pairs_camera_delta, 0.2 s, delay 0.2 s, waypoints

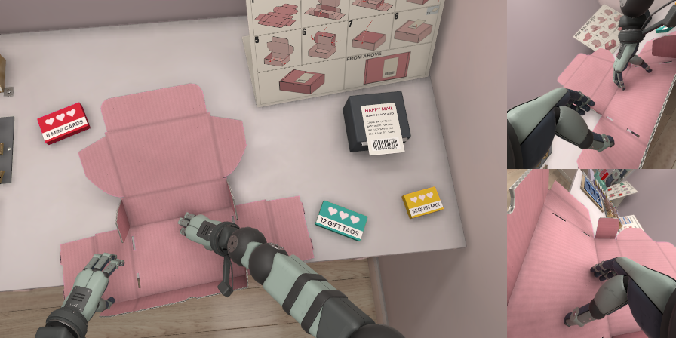R -109 149 966, -4 25 97, -90 -44 8, 80, tips 13 -8 103, 17 85 105, 4 85 105, -10 86 102. L -262 212 842, 15 7 99, -19 98 -4, 60, tips 13 -3 105, 18 -75 105, 3 -75 105, -10 -76 102. Base. Camera 1785, 1 -26 -97

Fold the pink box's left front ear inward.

R: position x=+5 y=+8 z=+12 rotation rx=-1.3 ry=+1.1 rz=-0.5 grip=-15 thumb thumb_x=-2 thumb_y=+5 thumb_z=+1 index index_x=+0 index_y=+0 index_z=+0 middle middle_x=+1 middle_y=-10 middle_z=+2 ring ring_x=+0 ring_y=+0 ring_z=+0 | L: position x=-6 y=+36 z=-8 rotation rx=+4.4 ry=+1.8 rz=+8.4 grip=+1 thumb thumb_x=+0 thumb_y=+1 thumb_z=+0 index index_x=+0 index_y=-1 index_z=-1 middle middle_x=+0 middle_y=+0 middle_z=+0 ring ring_x=+0 ring_y=-1 ring_z=+0 | base forward=+0 left=+0 turn_left=+0.0
